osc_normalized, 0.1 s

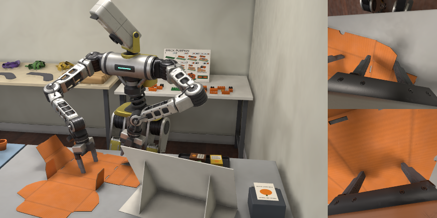R 454 -15 17, -1 22 -98, -100 -6 0, 102. L 344 140 43, 1 -22 -97, -5 97 -22, 64. Base. Camera 1627 872 853, -86 -37 -36, -39 92 0

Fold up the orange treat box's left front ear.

[0.000, 0.000, 0.000, 0.000, 0.000, 0.000, -0.85, 0.003, -0.051, 0.061, -0.097, 0.002, -0.012, -0.06, 0.000, 0.000, 0.000]
